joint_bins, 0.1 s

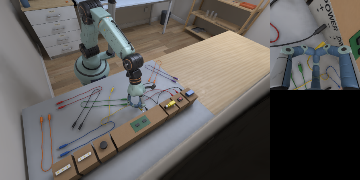R joints -9 12 89 -15 42 78, 612 49 46, 42 -8 -91, 42 -87 27, 2, tips 0 -8 132, 9 5 128, -5 7 133. Torso joints 25. Base. Camera 885 -189 636, -50 38 -78, 54 84 6

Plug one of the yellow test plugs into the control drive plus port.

128 128 128 128 128 128 0 128 128 128 128 128 128 128 128 128 128 128 128 128
